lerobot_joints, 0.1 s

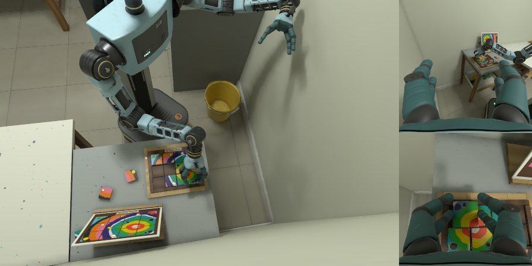R joints 20 5 -13 93 -25 -94 139, 558 -294 844, 36 -50 -79, -71 -70 12, 41, tips 19 -29 131, 19 29 131, -19 31 131, -19 -31 131. L joints 33 49 5 81 -62 91 -144, 522 315 1130, 30 -93 -23, -94 -33 9, 112, tips 19 66 131, 19 -66 131, -19 -66 131, -19 66 131. Torso joints 693. Base. Camera 652 -490 1939, -17 33 -93, 80 59 6
{"right_j1.pos": 20.3, "right_j2.pos": 5.3, "right_j3.pos": -13.3, "right_j4.pos": 92.9, "right_j5.pos": -24.7, "right_j6.pos": -94.5, "right_j7.pos": 139.5, "right_grip.pos": 37, "right_thumb_x.pos": 18.6, "right_thumb_y.pos": -28.9, "right_thumb_z.pos": 130.9, "right_index_x.pos": 18.6, "right_index_y.pos": 28.6, "right_index_z.pos": 130.9, "right_middle_x.pos": -18.6, "right_middle_y.pos": 30.6, "right_middle_z.pos": 131.1, "right_ring_x.pos": -18.6, "right_ring_y.pos": -30.7, "right_ring_z.pos": 131.1, "left_j1.pos": 32.8, "left_j2.pos": 49.1, "left_j3.pos": 5.2, "left_j4.pos": 81.4, "left_j5.pos": -62.2, "left_j6.pos": 91.4, "left_j7.pos": -143.6, "left_grip.pos": 100, "left_thumb_x.pos": 18.6, "left_thumb_y.pos": 66.1, "left_thumb_z.pos": 131.0, "left_index_x.pos": 18.6, "left_index_y.pos": -66.2, "left_index_z.pos": 131.0, "left_middle_x.pos": -18.6, "left_middle_y.pos": -66.2, "left_middle_z.pos": 131.0, "left_ring_x.pos": -18.6, "left_ring_y.pos": 66.2, "left_ring_z.pos": 131.0, "t1.pos": 692.7, "forward.pos": 0.0, "left.pos": 0.0, "turn_left.pos": 0.0}

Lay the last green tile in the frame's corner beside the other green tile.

{"right_j1.pos": 20.8, "right_j2.pos": 4.0, "right_j3.pos": -14.1, "right_j4.pos": 90.5, "right_j5.pos": -25.4, "right_j6.pos": -93.1, "right_j7.pos": 140.8, "right_grip.pos": 37, "right_thumb_x.pos": 18.6, "right_thumb_y.pos": -28.8, "right_thumb_z.pos": 130.9, "right_index_x.pos": 18.6, "right_index_y.pos": 29.6, "right_index_z.pos": 131.0, "right_middle_x.pos": -18.6, "right_middle_y.pos": 18.1, "right_middle_z.pos": 128.3, "right_ring_x.pos": -18.6, "right_ring_y.pos": -18.3, "right_ring_z.pos": 128.3, "left_j1.pos": 32.7, "left_j2.pos": 49.1, "left_j3.pos": 5.2, "left_j4.pos": 81.5, "left_j5.pos": -62.2, "left_j6.pos": 91.4, "left_j7.pos": -143.6, "left_grip.pos": 100, "left_thumb_x.pos": 18.6, "left_thumb_y.pos": 66.1, "left_thumb_z.pos": 131.0, "left_index_x.pos": 18.6, "left_index_y.pos": -66.2, "left_index_z.pos": 131.0, "left_middle_x.pos": -18.6, "left_middle_y.pos": -66.2, "left_middle_z.pos": 131.0, "left_ring_x.pos": -18.6, "left_ring_y.pos": 66.2, "left_ring_z.pos": 131.0, "t1.pos": 692.7, "forward.pos": 0.0, "left.pos": 0.0, "turn_left.pos": 0.0}
